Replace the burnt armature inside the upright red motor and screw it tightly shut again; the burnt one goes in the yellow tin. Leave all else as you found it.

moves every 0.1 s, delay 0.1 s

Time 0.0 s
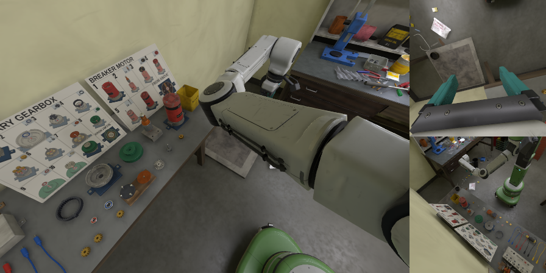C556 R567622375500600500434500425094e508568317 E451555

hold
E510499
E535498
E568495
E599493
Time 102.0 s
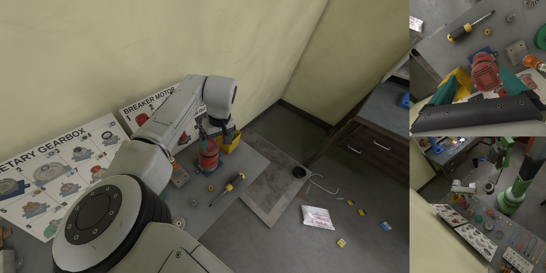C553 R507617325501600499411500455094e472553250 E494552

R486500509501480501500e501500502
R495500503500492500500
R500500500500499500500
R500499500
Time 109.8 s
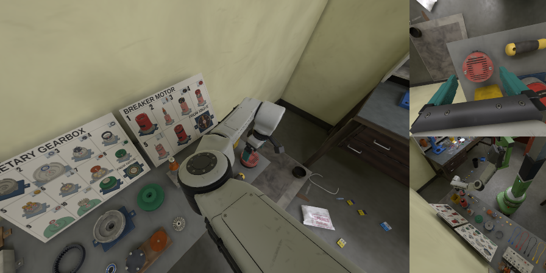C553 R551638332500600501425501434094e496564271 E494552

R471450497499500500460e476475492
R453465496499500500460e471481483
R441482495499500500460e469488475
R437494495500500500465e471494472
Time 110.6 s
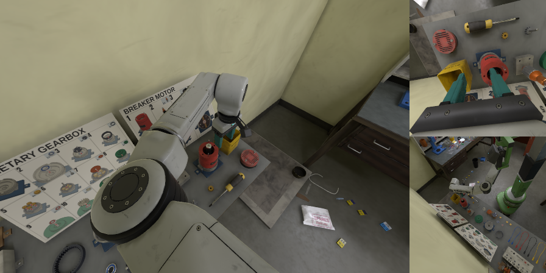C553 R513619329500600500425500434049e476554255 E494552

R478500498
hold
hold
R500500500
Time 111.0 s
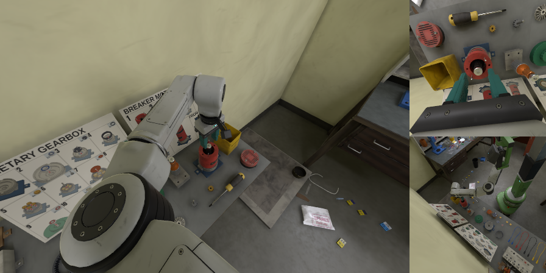C553 R502619328500600500425500434046e473554251 E494552

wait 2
R501507500
R501514500
R500519500
R500519499
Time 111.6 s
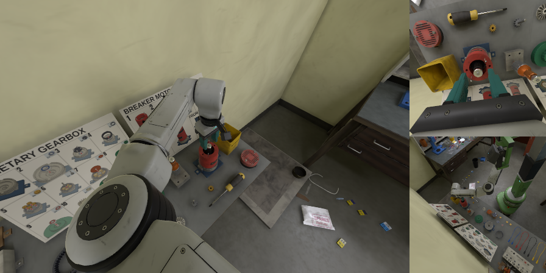C553 R502622329500600500425500434046e473555251 E494552

R500519499
R500516500
R500510500
hold
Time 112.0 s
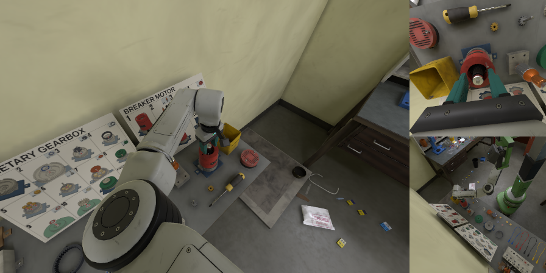C553 R502630328500600500425500434046e475560251 E494552

hold
R500499500500500500460
R500499500500500500460
R500499500500500500460
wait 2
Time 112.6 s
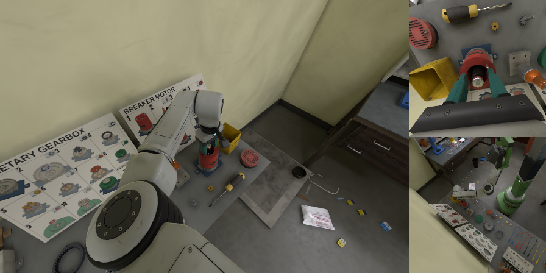C553 R502631328500600500425500434039e475560251 E494552

R500500500500500500460
hold
hold
hold
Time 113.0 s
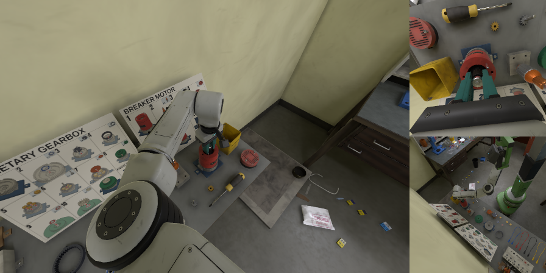C553 R502631329500600500425500434023e475560251 E494552

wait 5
R501501500
hold
hold
R500493500
R500484500e496489501
R500470500
R500459500
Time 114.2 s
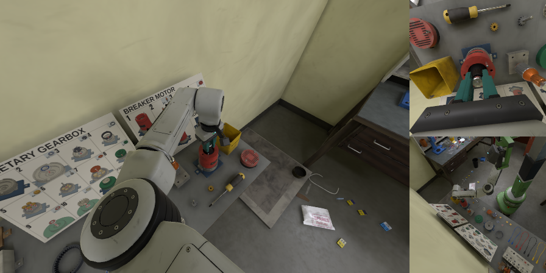C553 R502627328500600500425500434023e475558251 E494552

R500449500
R501444500e494472503
R502442502e495470503
R506444506500499500500e500470509
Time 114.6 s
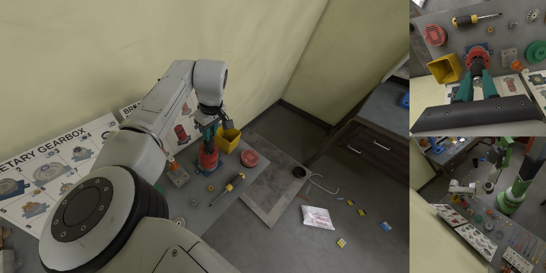C553 R502606329500600500425500434023e472549251 E494552

R518456517500498500500e511476522
R532469531500496500500e523481534
R543484541500495500500e534488542
R546494544501495500500e541494544
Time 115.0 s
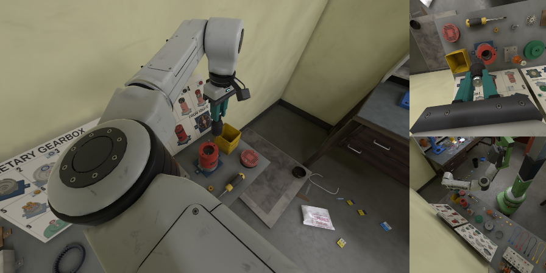C553 R511590338500600499427500431023e476539260 E494552

R544506542501495500500e544500541
R539515537500495500500e543504534
R524524522e528510519
R509527508e512512507
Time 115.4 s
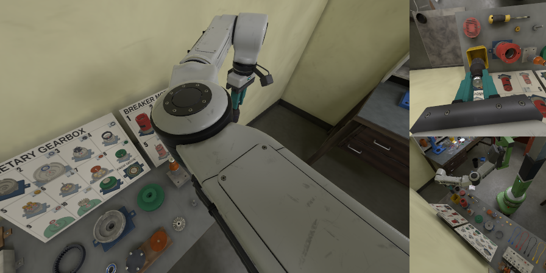C553 R530596355501600499432500426023e497539279 E494552

R499518501
R499506500
hold
R499498499
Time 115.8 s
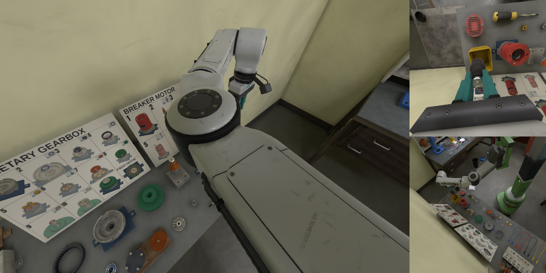C553 R529601355500600500432500426023e498542279 E494552

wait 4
R500497499
hold
hold
hold
R494507498
R489519497501501500500
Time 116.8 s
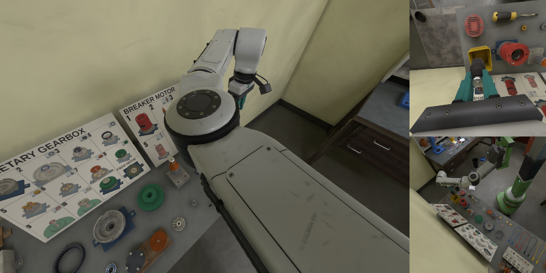C553 R529601355500600500432500426023e497542278 E494552

R491536498
R497546499
R501550500e509523500
R501545499500500501500e510520501
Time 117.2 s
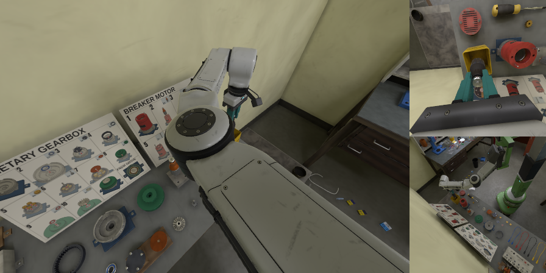C553 R526615354500600500432501427023e497550277 E494552

R503530497502500503500e504514498
R505517495505500505500e497509496
R507507493506500506500e492502494
R507505492506500507500e493501495
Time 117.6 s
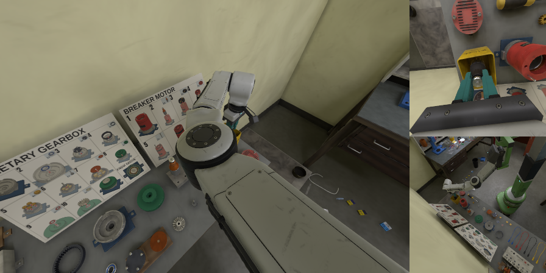C553 R527630353496600504432500427023e499556276 E494552

R508504493507500507500e494499496
R507505493506500507521
R504502496504500504500
hold
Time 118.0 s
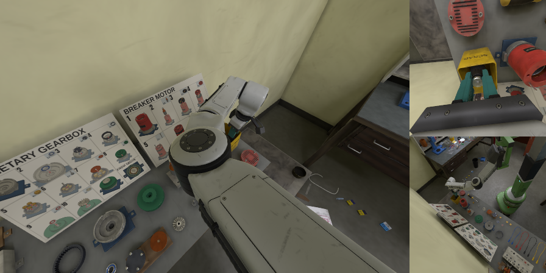C553 R530634350485598514432500427023e496557274 E494552

hold
R501500499
hold
hold
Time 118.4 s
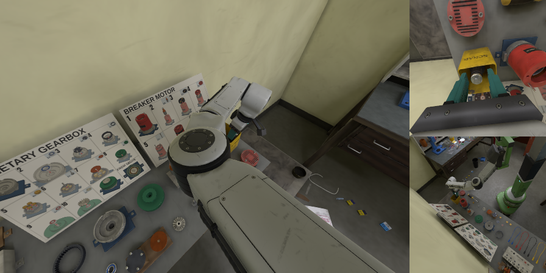C553 R531633350485598515432500427044e496557274 E494552

hold
R500487499497500498500
R500473498494500495506
R496456495492500491500
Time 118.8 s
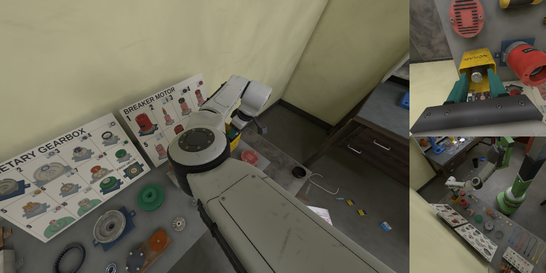C553 R531630350487598512432500427044e496556274 E494552

R489450489490500489500e484479494
R470460480492501492500e473482483
R452479472496502496500e464492470
R442493468498502498500e461499461
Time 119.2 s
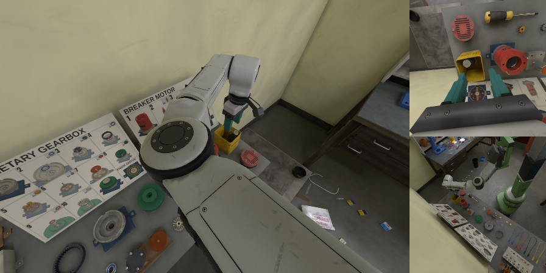C553 R522613344499600501431500428050e489549271 E494552

R440497467499502499500e463500457
R440500467500503500500e467499458
R440500467e471499458
R440500467499502500500e476499460
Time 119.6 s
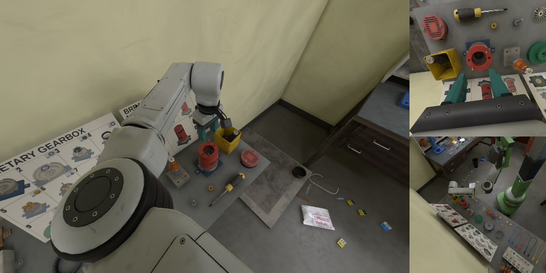C553 R494612329500600501428501430050e470548249 E494552

R441500467499503500500e479499459
R443504468e483500463
R449508472500502500500e487501467
R466516482500502500500
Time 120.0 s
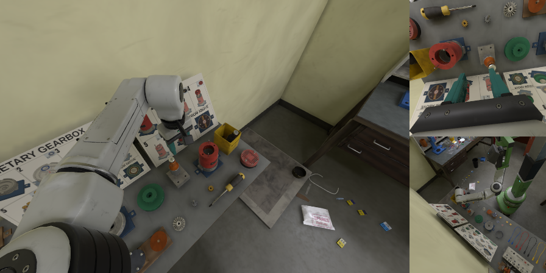C553 R472613317500600500426500432050e464548237 E494552

R485521492
R497516498499501501500
hold
hold
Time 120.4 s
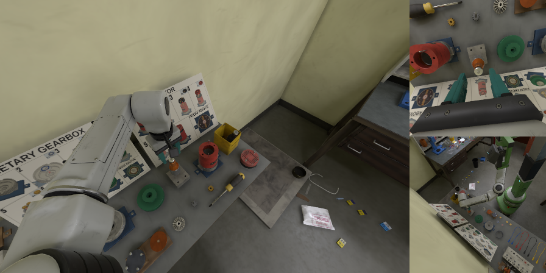C553 R466620314500600500425500434050e463552232 E494552

R500499500
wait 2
R500507500
R500515500
R500520500
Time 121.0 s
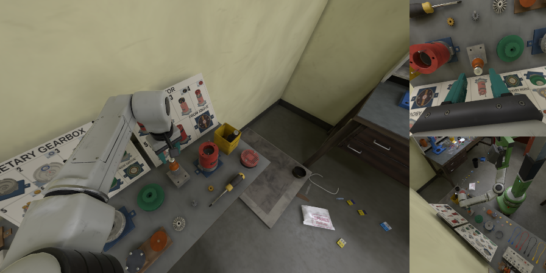C553 R466621314500600500425500434050e463552232 E494552

R500521499
R499520499501500500500
R499517500
R500510500
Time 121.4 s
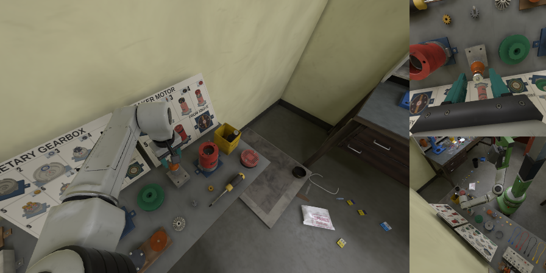C553 R465629314500600500425500434050e464557232 E494552

hold
hold
R500500499500500500460
R500500500500500500460
R500500500500500500460
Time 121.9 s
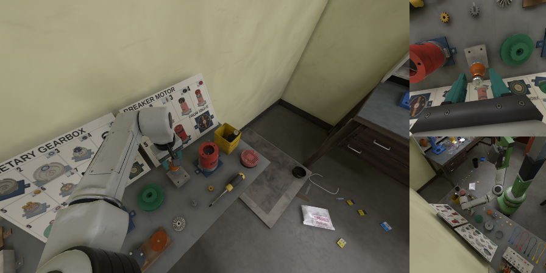C553 R465632314500600500425500434050e465558232 E494552

R500499500500500500460
R500499499500500500462
hold
hold
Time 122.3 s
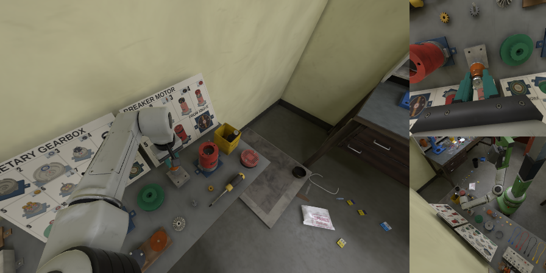C553 R465632313500600500425500434023e465559232 E494552

hold
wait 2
R500493500
R500485500e496488501
R500478501e495485500
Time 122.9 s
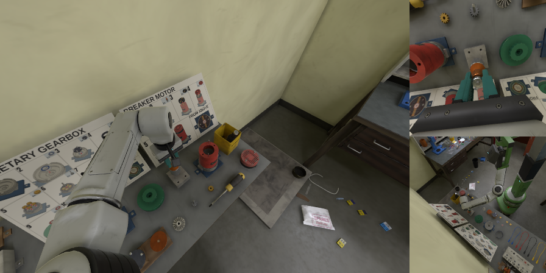C553 R465631313500600500425500434023e465558232 E494552

R500472500
R501461500
R500450500
R500444500
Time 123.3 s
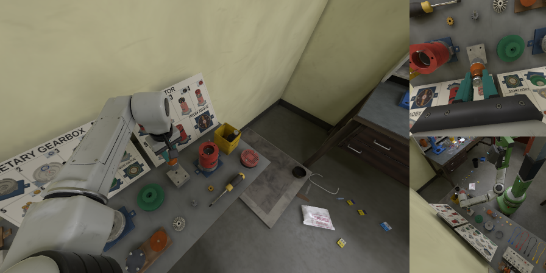C553 R466615314500600500425500434023e462549231 E494552

R502441501
R513444505
R526451511e504489516
R540469517e509500524
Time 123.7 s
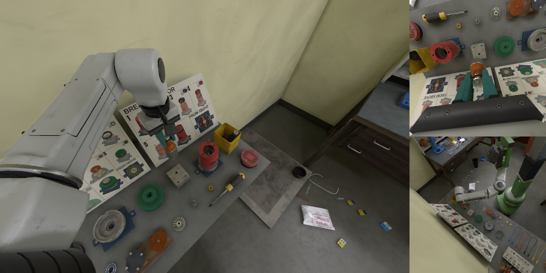C553 R471593316500600500425500434023e461541234 E494552

R551486521e512501529
R557496523e515500533
R555499523e517501533
R545506518e516504528
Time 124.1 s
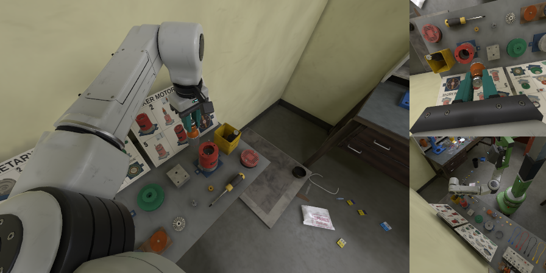C553 R493590325500600500425500434023e467542247 E494552

R532513513e512508518
R516519506e507511508
R505520502e503512501
R500512500e501506500
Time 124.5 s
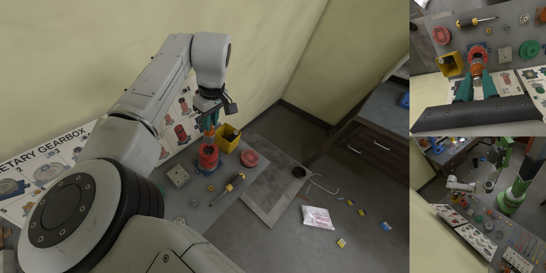C553 R502596328500600500425500434023e471545252 E494552

Re500502499
R500498500
hold
hold
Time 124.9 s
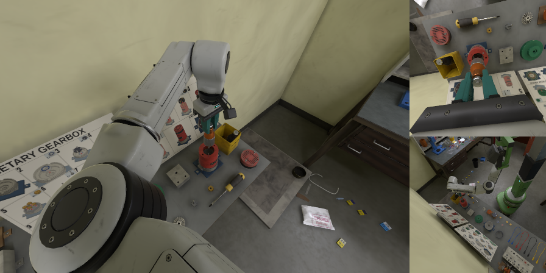C553 R502599328500600500425500434023e471547252 E494552

hold
R500506500
R499516500
R500523499
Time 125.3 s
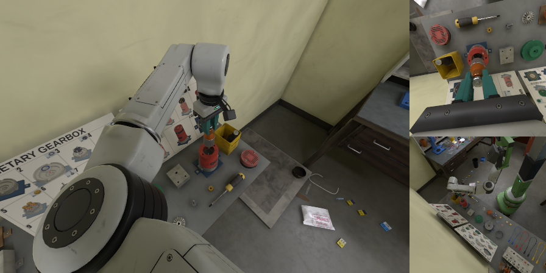C553 R501603329500600500425500434023e472549251 E494552

R500525499e502511499
R500526500e503511500
R500526500e503513498
R501526499e504514499
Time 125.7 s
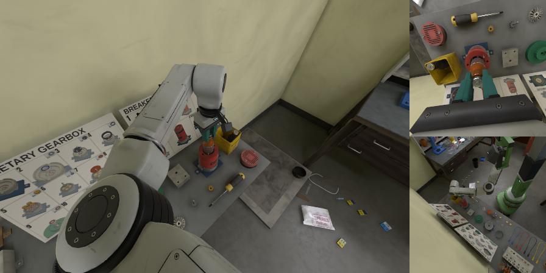C553 R501613329500600500425500434023e472553251 E494552

R500526499e504513499
R500523500e504511500
R500519500e503509499
R500514500
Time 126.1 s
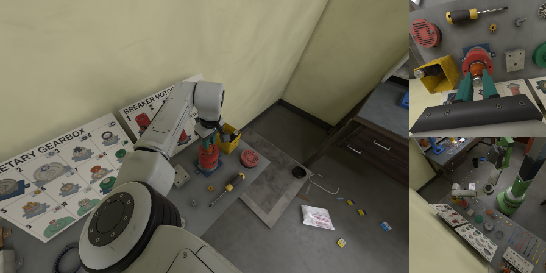C553 R501625329500600500425500434023e474559250 E494552

R500510500
R501510499
R501509499
R500505500
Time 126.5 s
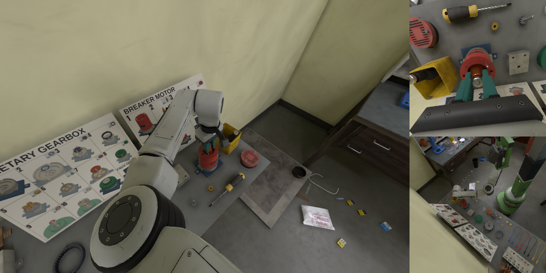C553 R501631328500600500425500434023e476563250 E494552

R500500500
hold
hold
R500501500500500500517
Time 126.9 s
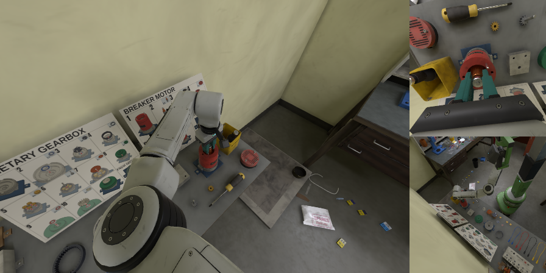C553 R501631329500600500425500434023e476563250 E494552

R500500500
R500499500
hold
hold
hold
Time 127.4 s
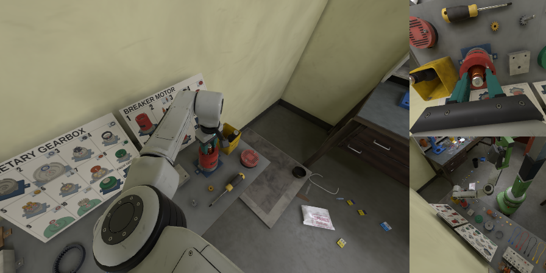C553 R501631329500600500425500434040e476563250 E494552

hold
hold
R500487500
R503474500500500500540
R515464501500500500540e497482506
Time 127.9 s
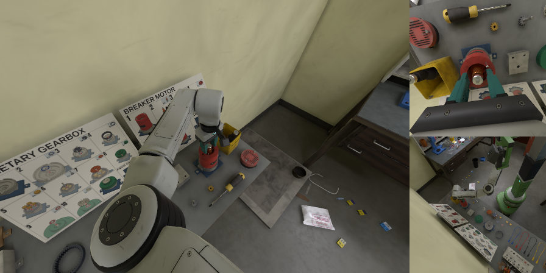C553 R501627329500600500425500434040e475562250 E494552

R531464502500500500540e502482513
R547475504500500500540e510489520
R558490504500500500540e518499525
R564498505500500500540e524503528
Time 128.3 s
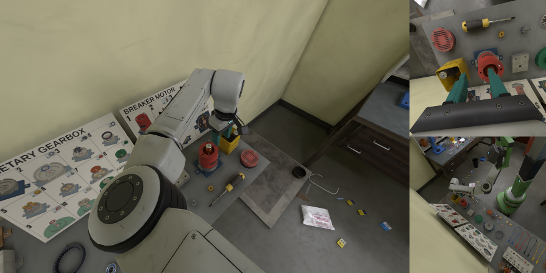C553 R520615330500600500425500434055e479556258 E494552

R563501505500500500539e528504529
R559509505e530507527
R553520504e530512523
R539533502e525518514
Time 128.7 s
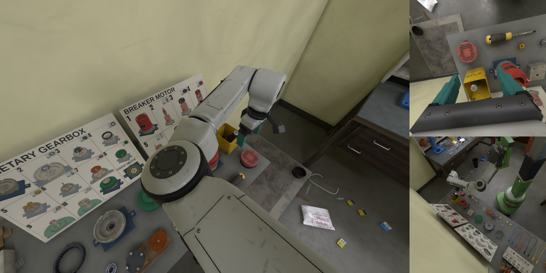C553 R542618332499600500425500434087e488558267 E494552

R523542501e519521506
R510548501
R504548501
R500542499
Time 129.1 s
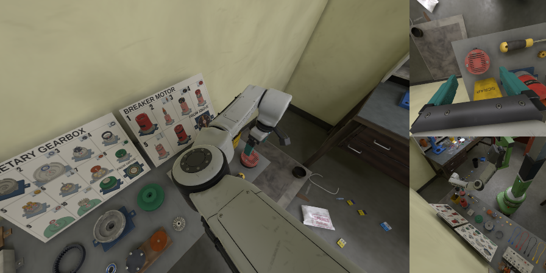C553 R551639332500600500425500434094e498569270 E494552

R500533499
R500519500
R500507500
R499500500500500500500
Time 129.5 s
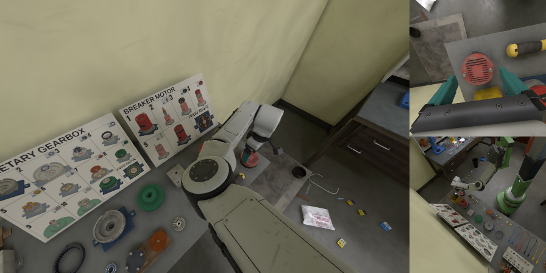C553 R551648332500600500425500434094e500573269 E494552

hold
hold
R500506500
R500514500e504503501
R501519500
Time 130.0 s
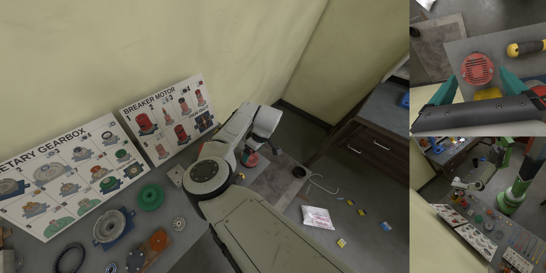C553 R551651332500600500425500434094e501574269 E494552

R501520499
R500519499
R500517500
R500510500
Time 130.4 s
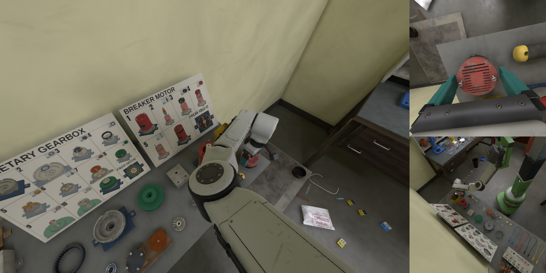C553 R551658332500600500425500434094e503577268 E494552

hold
R500499500
R500499500500500500460
R500499500500500500460
R500499500500500500460
hold
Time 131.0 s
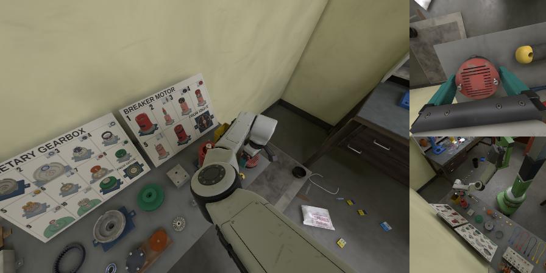C553 R551660332500600500425500434094e504578268 E494552

hold
R500500500500500500460
R500500500500500500490
R500500500500500500490
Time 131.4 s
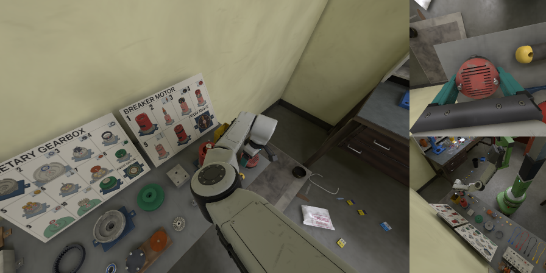C553 R551660332500600500425500434083e504578268 E494552

R500500500500500500490
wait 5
R500492500
R500482500
R500467500e489485503
R500456499e486479504
R500446500e486475505
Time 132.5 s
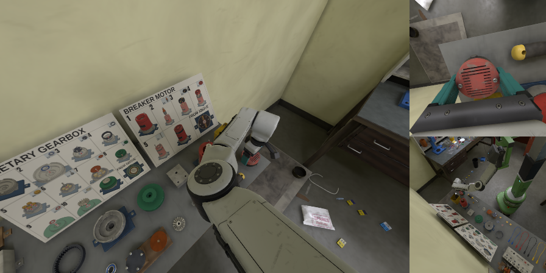C553 R551653332500600500425500434083e502575269 E494552

R500442500e487474505
R498440500e488473506
R494441499e487472504
R483447498e483475498
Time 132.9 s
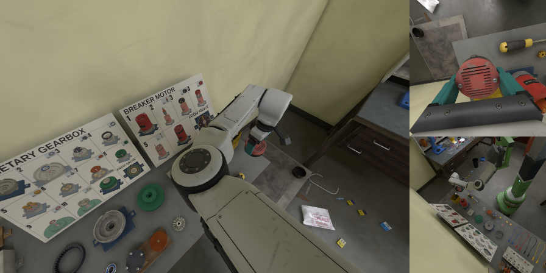C553 R550626332500600500425500434083e494561271 E494552

R470455497e478477491
R457470497e474484483
R449484496e473490478
R446494496e474495475
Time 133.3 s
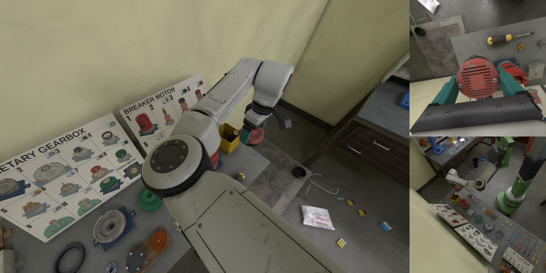C553 R539611331500600500425500434083e487555267 E494552

R445497495e477496476
R445499496e479496476
R446501496e482497477
R456506496e487500482
